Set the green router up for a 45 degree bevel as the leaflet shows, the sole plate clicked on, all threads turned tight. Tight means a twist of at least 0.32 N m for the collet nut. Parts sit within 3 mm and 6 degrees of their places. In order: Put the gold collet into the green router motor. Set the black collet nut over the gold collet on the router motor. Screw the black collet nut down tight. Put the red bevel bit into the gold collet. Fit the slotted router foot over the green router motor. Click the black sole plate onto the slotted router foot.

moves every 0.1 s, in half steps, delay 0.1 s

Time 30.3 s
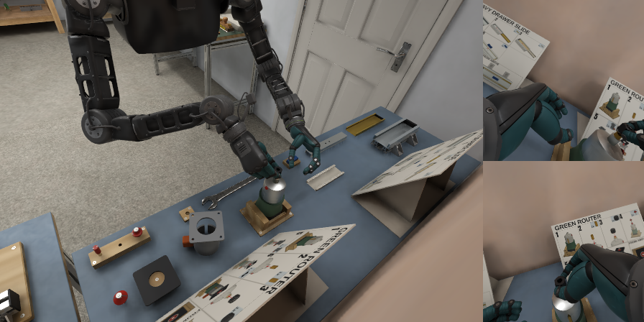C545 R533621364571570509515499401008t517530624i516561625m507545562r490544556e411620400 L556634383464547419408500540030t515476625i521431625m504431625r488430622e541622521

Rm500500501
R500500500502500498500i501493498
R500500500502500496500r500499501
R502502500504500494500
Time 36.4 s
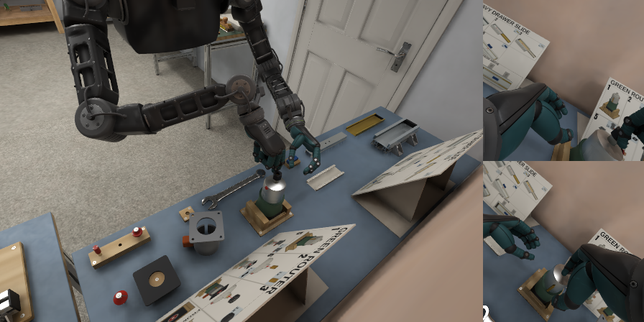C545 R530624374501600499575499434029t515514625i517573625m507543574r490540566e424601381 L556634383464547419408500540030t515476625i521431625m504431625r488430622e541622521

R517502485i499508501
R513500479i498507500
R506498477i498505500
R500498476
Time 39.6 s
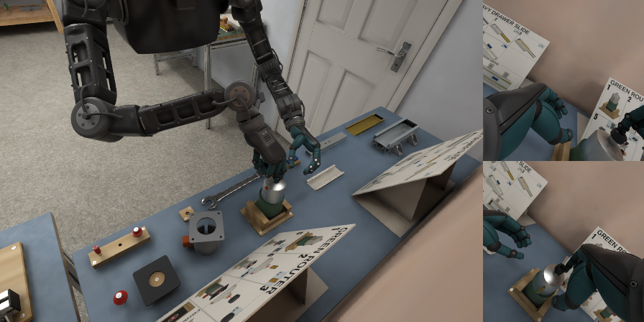C545 R527625367501600499575499433034t515514624i514583626m507543574r490540566e420601379 L556634383464547419408500540030t515476625i521431625m504431625r488430622e541622521

R496502524i501493499
R502500526i502493499
R510500527
R518500527i503497500
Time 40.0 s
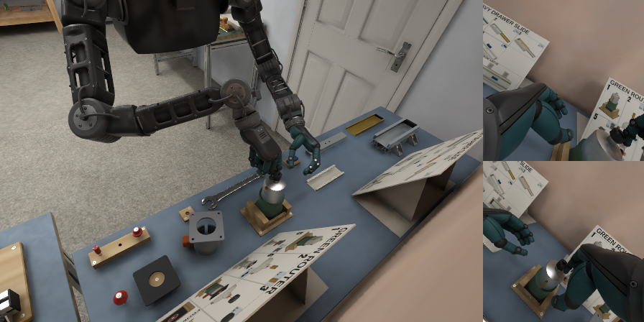C545 R525624370500600499574499433030t515514624i514576624m507543574r490540566e420602380 L555634382464547419409500540030t515476625i521431625m504431625r488430622e541622521

R524502520i503502501
R525502508i502505502
R524502498i501507502
R521502490i500508501
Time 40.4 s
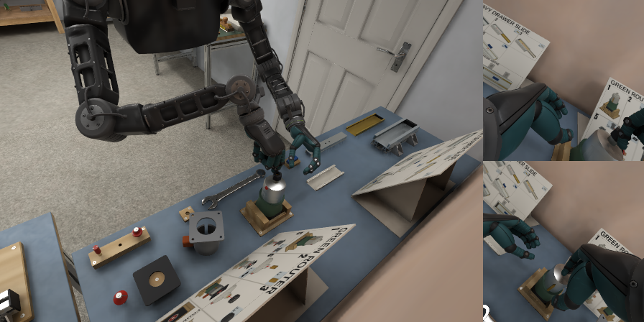C545 R530625374501600499575499433029t515514625i517573625m507543574r490540566e424601381 L556634383464547419408500540030t515476625i521431625m504431625r488430622e541622521

R517500485i499508500
R513500481i499508500
R506498477i498506500e503488492
R500498474
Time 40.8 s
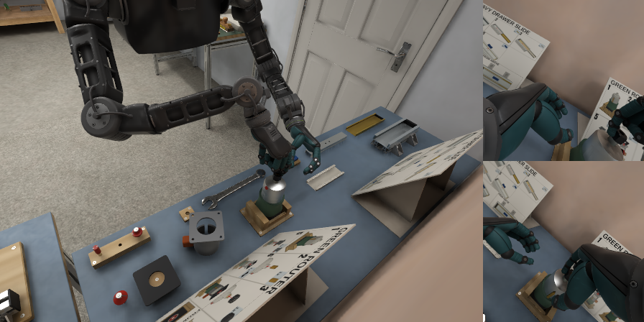C545 R533625372501600500575499434032t515514624i517580626m507543574r490540566e426600381 L556634383464547419408500540030t515476625i521431625m504431625r488430622e541622521

R498500474i498502499
R499500482i498499499
R503500488i499497500
Ri500497500
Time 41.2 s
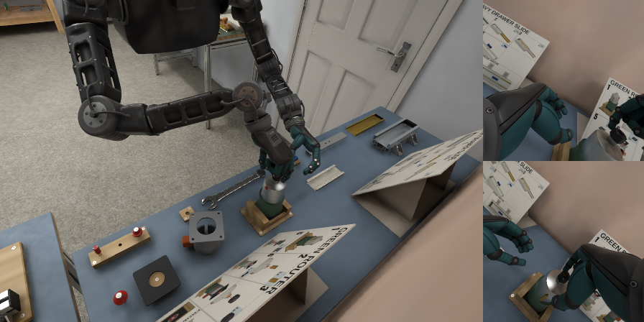C545 R533625367500600499575499434034t515514624i515582625m507543574r490540566e425599380 L556634383464547419408500540030t515476625i521431625m504431625r488430622e541622521

hold
hold
hold
R498500502
R492500505
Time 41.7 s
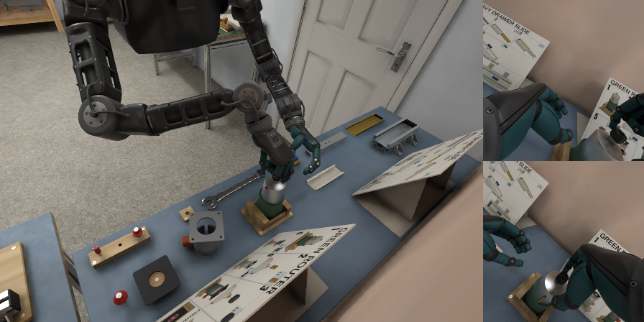C545 R533625367501600499575499434032t515514624i515580625m507543574r490540566e425599380 L556634383464547419408500540030t515476625i521431625m504431625r488430622e541622521

R486502503
R484502499
R480502497i500498500
R478502502i500496500
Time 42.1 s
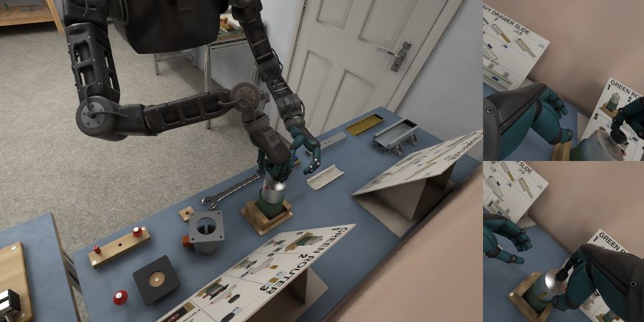C545 R531625367501600499575499434034t515514624i515582625m507543574r490540566e423600379 L556634383464547419408500540030t515476625i521431625m504431625r488430622e541622521

R480502507
R485500513i501496500
R489500517i501495500
R492500523i501494500
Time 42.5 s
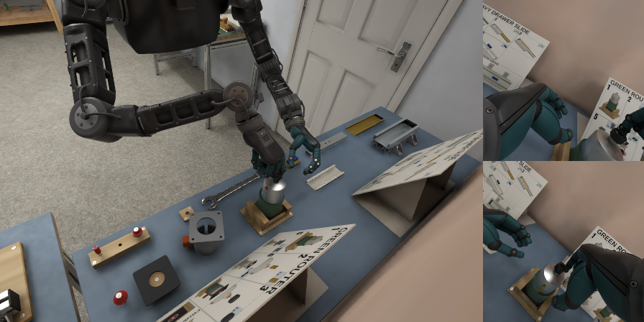C545 R527625368501600499574499433034t515514624i514582625m507543574r490540566e420601379 L556634383464547419408500540030t515476625i521431625m504431625r488430622e541622521

R500500526500498500500i502493500
R508500527
R516500527i503495500
R522502522i503501501
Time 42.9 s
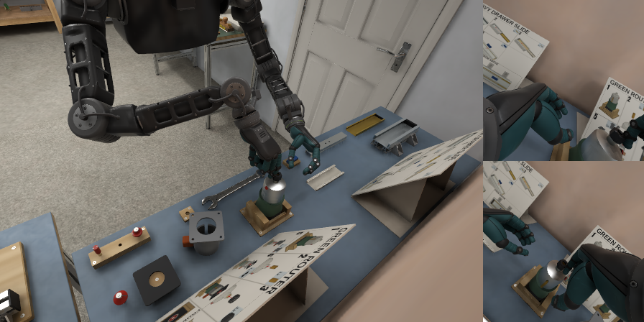C545 R526625371501600499574499433029t515514624i514573625m507543574r490540566e420601380 L555634382464547419408500540030t515476625i521431625m504431625r488430622e541622521

R523502510i502505501
R522502500i501507501
R522500494i500507501
R519500489i499508500
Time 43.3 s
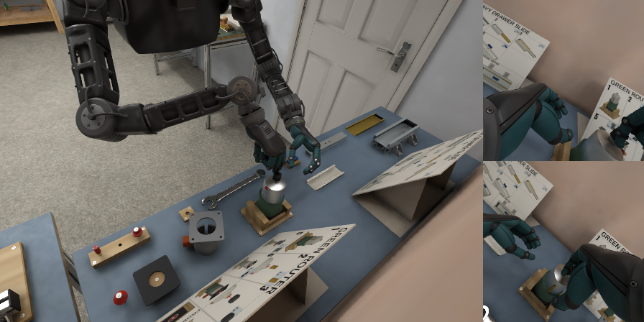C545 R530625374501600499575499434029t515514624i517574626m507543574r490540566e424601381 L556634383464547419408500540030t515476625i521431625m504431625r488430622e541622521

R515500483i498508500
R511500479i498507500
R504498478i498505500
R498498476i498504500
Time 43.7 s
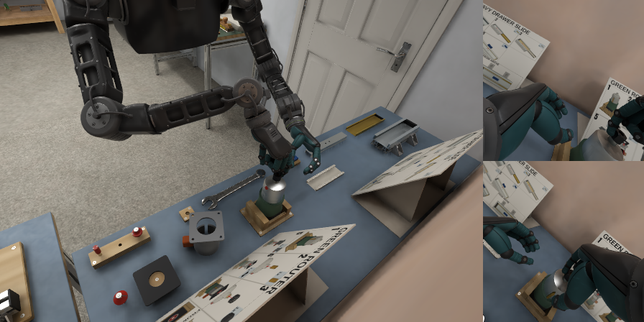C545 R533625371501600499575499434033t515514624i516581626m507543574r490540566e426600381 L556634383464547419408500540030t515476625i521431625m504431625r488430622e541622521

R490498477i498501499
R487500483i499498500
R483500491i500497500
R482500495i501496500
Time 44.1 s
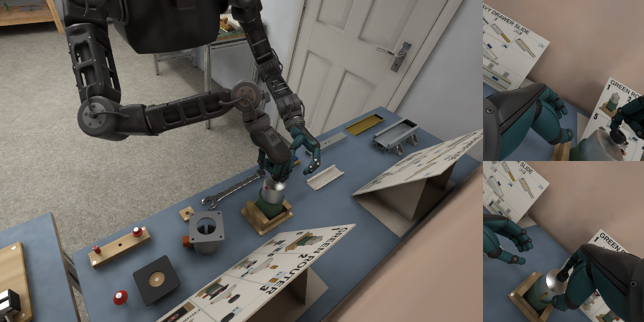C545 R531625367501600499575499434034t515514624i514583625m507543574r490540566e423600380 L556634383464547419408500540030t515476625i521431625m504431625r488430622e541622521

R478500502i501495500
R478500504
R482500501i501496500
R490502499i501495500
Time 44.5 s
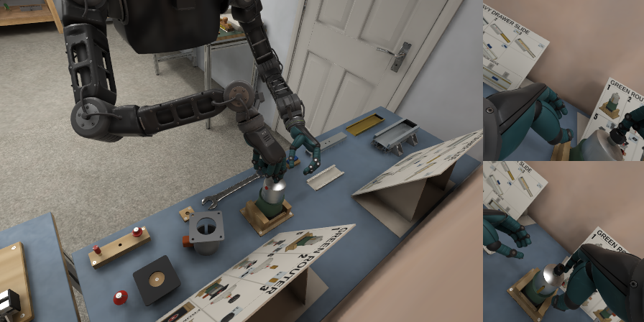C545 R527625367501600499575499434033t515514624i515581626m507543574r490540566e419601379 L556634383464547419408500540030t515476625i521431625m504431625r488430622e541622521

R509502489i501496500e506490494
R527500484
R538498493
R539498511i500502500
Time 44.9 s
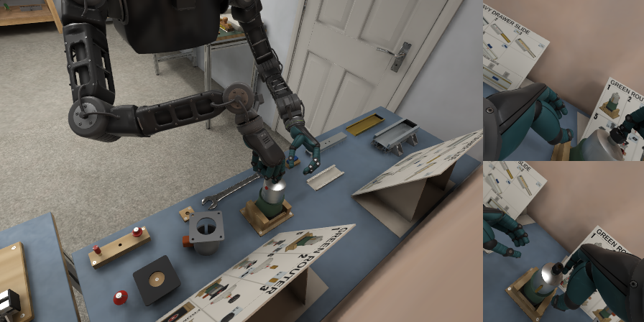C545 R529625365501600499575499434031t515514624i516577626m507543574r490540566e423599379 L556634383464547419408500540030t515476625i521431625m504431625r488430622e541622521

R525500514
Ri499502500
hold
hold
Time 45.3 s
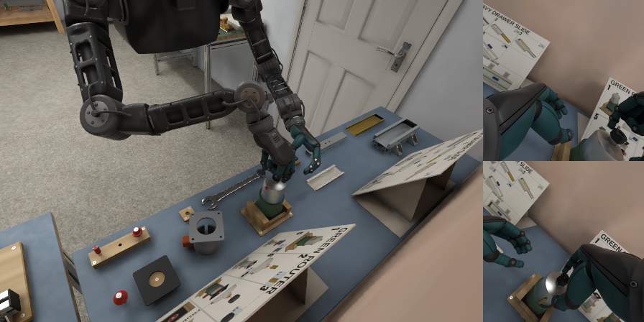C545 R534625367500600499575499434032t515514624i515579626m507543574r490540566e426599380 L556634383464547419408500540030t515476625i521431625m504431625r488430622e541622521

R492500503
R486500503
R482500501
R482500499
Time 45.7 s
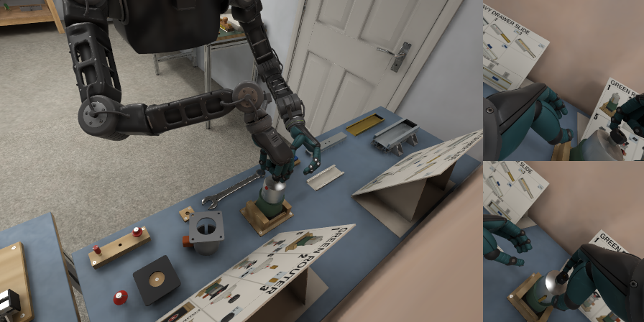C545 R532625367501600499575499434032t515514624i515580626m507543574r490540566e424599379 L556634383464547419408500540030t515476625i521431625m504431625r488430622e541622521

R482502499
R480502501
R480502505i501496500
R483500509
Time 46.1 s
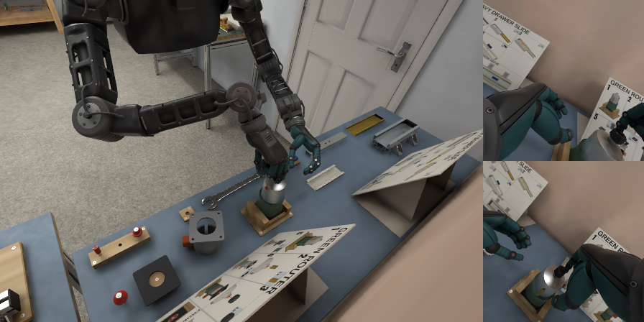C545 R528625367501600499575499434033t515514624i514582626m507543574r490540566e420600379 L556634383464547419408500540030t515476625i521431625m504431625r488430622e541622521

R489500515i501495500
R491500519i501495499
R496500522i502494499
R498500524
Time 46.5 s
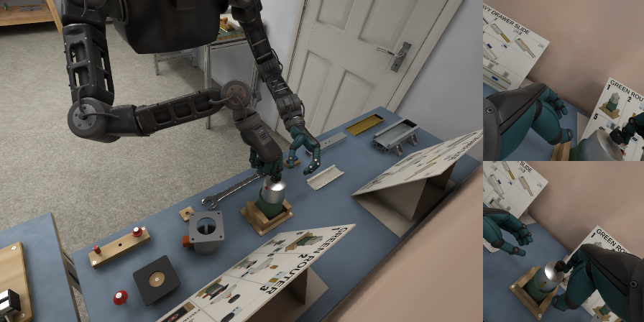C545 R525625369501600499574499433032t515514624i514579625m507543574r490540566e419601379 L556634383464547419408500540030t515476625i521431625m504431625r488430622e541622521

R500500522i502497500
R497502514
R494502494i501502501
R490500473i500503501
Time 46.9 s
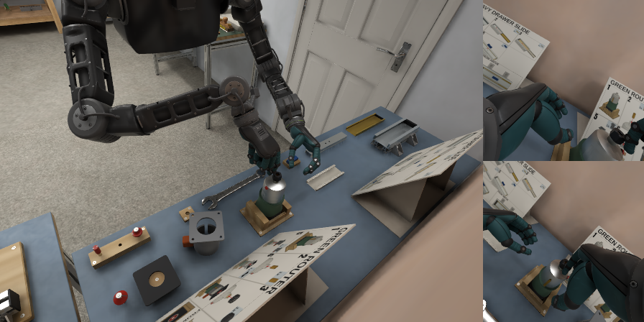C545 R525625373501600499575499434030t515514624i516575625m507543574r490540566e418602380 L556634383464547419408500540030t515476625i521431625m504431625r488430622e541622521

R499500462i499504501
R515498465i499503500
R532498476500500500500
R537498487
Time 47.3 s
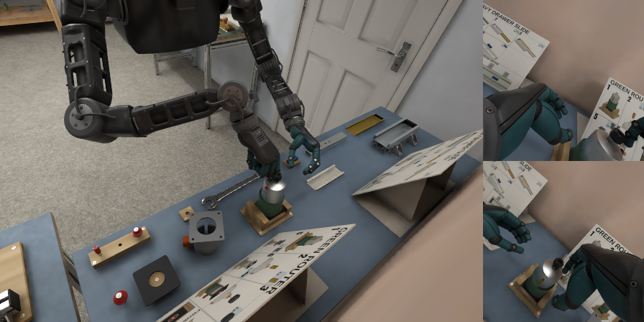C545 R526625366501600499575499434032t515514624i515579626m507543574r490540566e420600379 L556634383464547419408500540030t515476625i521431625m504431625r488430622e541622521

R536500501
R533500514
R521500513
R508500505
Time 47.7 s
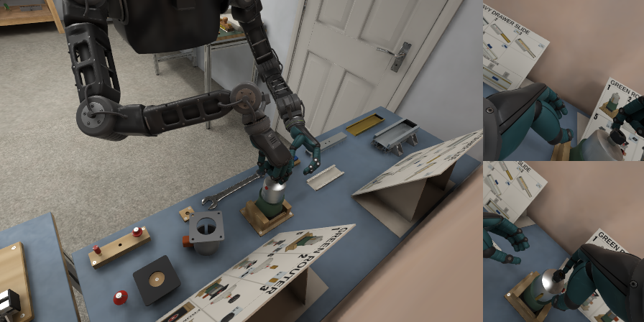C545 R533625366500600499575499434032t515514624i515579625m507543574r490540566e426599380 L556634383464547419408500540030t515476625i521431625m504431625r488430622e541622521

hold
hold
R500500498508502493500t500501500
R500500496515504485500t500506500i500495500r500500499
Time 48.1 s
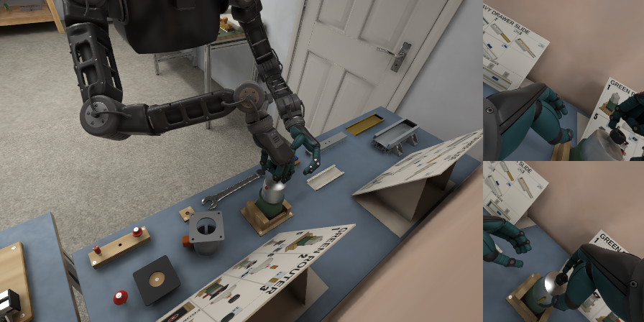C545 R533625366501600499575499434032t515514624i515579625m507543574r490540566e426599380 L556634383464547419408500540030t515476625i521431625m504431625r488430622e541622521

R497502492522504478500t500503500i500497500r501500500e470514500
R497502492526504474500t500507499i500494499r500500499
R497502488528504474500t500499500i499500500r500500501
R499502492528506474500i500501500
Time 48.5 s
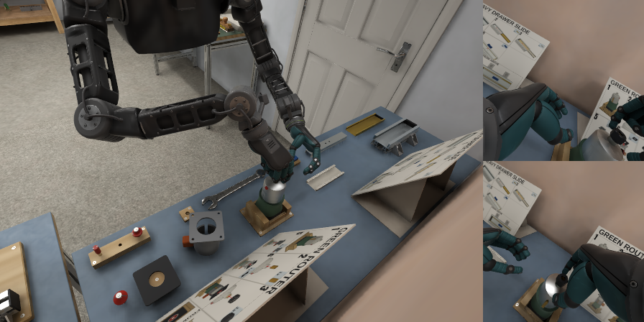C545 R534625366516597515573499431024t515520624i515574625m507543574r490540565e419603381 L556634383464547419408500540030t515476625i521431625m504431625r488430622e541622521

R499502492526506474500t500497500
R499502492526506472500
R497504492526504472500
R495506492526504472500
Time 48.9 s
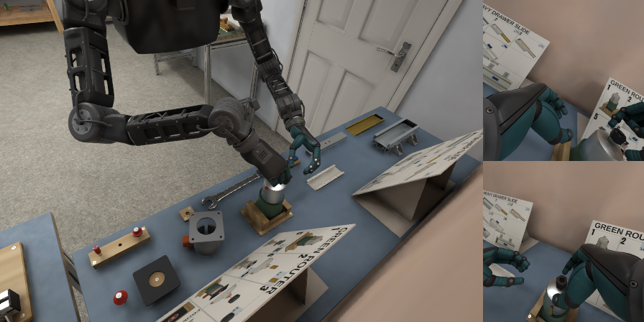C545 R535625365535588532570499428028t515517624i515576625m507543574r490540566e413608384 L556634383464547419408500540030t515476625i521431625m504431625r488430622e541622521

R496506494526506472500
R496506496526506472500
R496506496526504472500
R496506496526504470500
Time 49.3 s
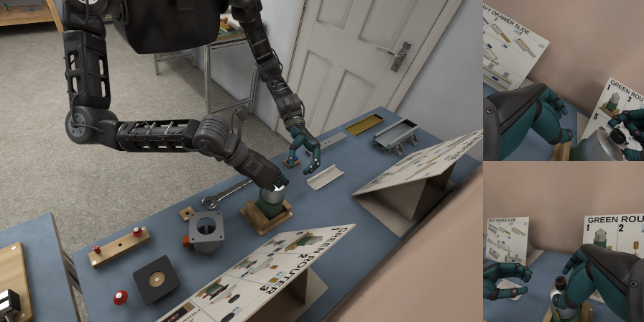C545 R534625364552572546567499426028t515517624i515576625m507543574r490540566e408613389 L556634383464547419408500540030t515476625i521431625m504431625r488430622e541622521

R496508496526506470500
R496510498524506472500
R496508498520504476500
R498506496517504481500
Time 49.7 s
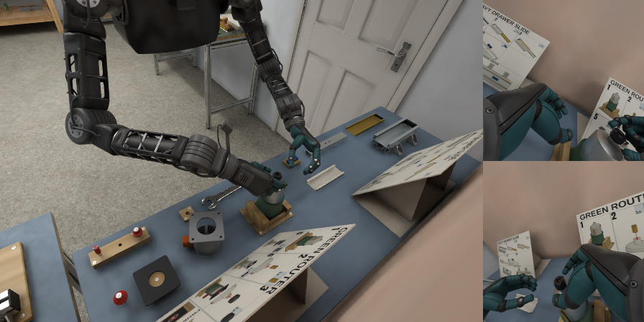C545 R534626364566551555564499423028t515517624i515576625m507543574r490540566e405617394 L556634383464547419408500540030t515476625i521431625m504431625r488430622e541622521

R500502498511502487500
R500502500
hold
hold
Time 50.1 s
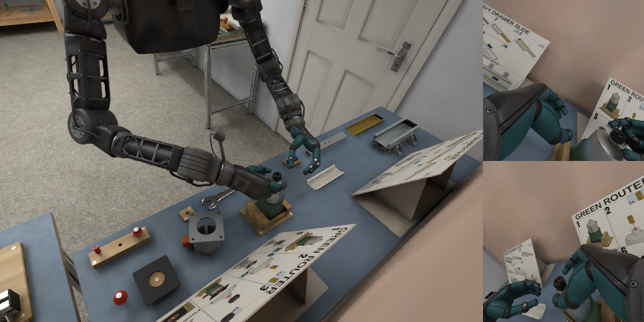C545 R534626364570542557563499422028t515517624i515576625m507543574r490540566e404618396 L556634383464547419408500540030t515476625i521431625m504431625r488430622e541622521

Re495494492
R500498502e484480471
Re474464452
Re474454444
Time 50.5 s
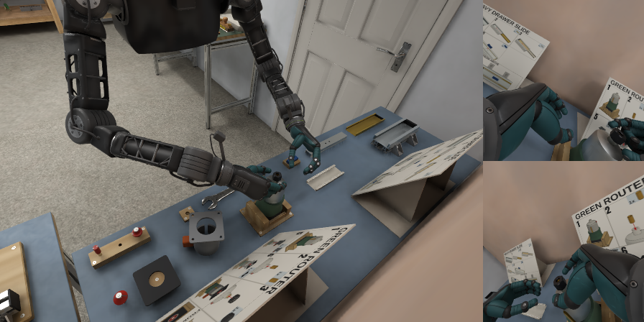C545 R534626364570542557563499422028t515517624i515576625m507543574r490540566e401615391 L556634383464547419408500540030t515476625i521431625m504431625r488430622e541622521

R500500498e478450445
Re482448447
Re486446451
Re491446455
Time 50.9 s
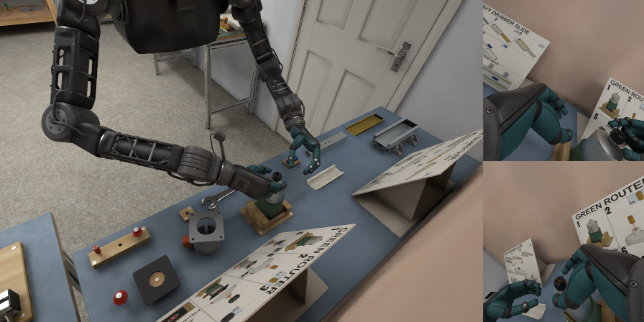C545 R534626364570542557563499422028t515517624i515576625m507543574r490540566e398604380 L556634383464547419408500540030t515476625i521431625m504431625r488430622e541622521

Re495446456
Re497444460
R500498502e501444462
Re506444466
